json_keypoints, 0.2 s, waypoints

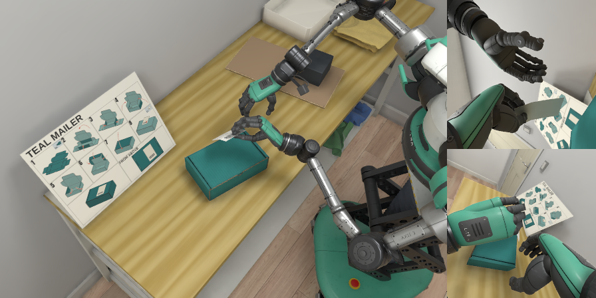R 552 -148 176, 3 3 -100, 94 33 4, 56, tips 15 11 124, 21 82 125, 4 82 125, -13 83 122, -28 85 109. L 616 -50 190, 94 18 -28, -33 56 -76, 0, tips 14 -43 123, 21 -56 124, 5 -55 123, -12 -70 122, -27 -72 110. Base. Camera 617 705 1149, 3 -59 -81, -100 -7 1
{"right": {"points": [548.5, -152.6, 295.4, 516.4, -161.0, 174.0, 588.2, -135.9, 177.1], "thumb": [15.0, 11.2, 124.3], "index": [21.2, 82.2, 125.2], "middle": [3.8, 82.5, 125.4], "ring": [-12.6, 82.9, 121.7], "little": [-28.0, 85.3, 108.8]}, "left": {"points": [502.6, -70.7, 223.2, 612.7, -43.9, 182.4, 619.3, -55.1, 197.6], "thumb": [14.5, -42.6, 122.8], "index": [21.2, -55.7, 124.2], "middle": [4.7, -54.5, 123.5], "ring": [-12.0, -69.9, 121.7], "little": [-27.1, -72.5, 109.6]}, "base": [0.0, 0.0, 0.000]}

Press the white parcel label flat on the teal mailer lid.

{"right": {"points": [562.1, -150.8, 293.1, 523.8, -159.9, 173.5, 595.3, -134.2, 172.8], "thumb": [14.8, 11.5, 124.3], "index": [21.1, 82.1, 125.2], "middle": [3.7, 83.2, 125.3], "ring": [-12.6, 83.0, 121.8]}, "left": {"points": [503.2, -73.4, 215.5, 613.0, -46.8, 174.0, 619.7, -58.4, 189.1], "thumb": [15.4, -47.3, 121.3], "index": [21.0, -53.8, 123.6], "middle": [4.1, -52.8, 123.3], "ring": [-12.0, -70.7, 121.6], "little": [-27.2, -72.3, 109.6]}, "base": [0.0, 0.1, 0.001]}
